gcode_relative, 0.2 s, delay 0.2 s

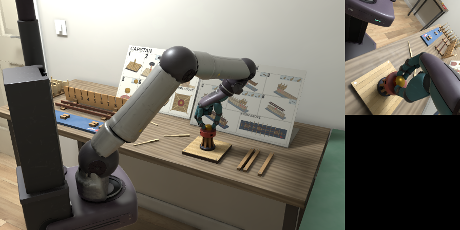R 486 102 905, -1 0 -100, -86 51 1, 20, tips 15 29 124, 24 64 125, 6 64 125, -10 40 64, -21 40 57. Base. Camera -116 -873 1439, 39 83 -40, 90 -43 -1

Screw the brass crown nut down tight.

G91 G1 X0.0 Y0.0 Z0.0 A-0.2 B-0.1 C-23.1 S4.6
M100 (index) 0.0 -1.2 -0.4
M100 (ring) 0.1 -0.1 -1.8
M100 (little) -0.2 0.5 -1.2
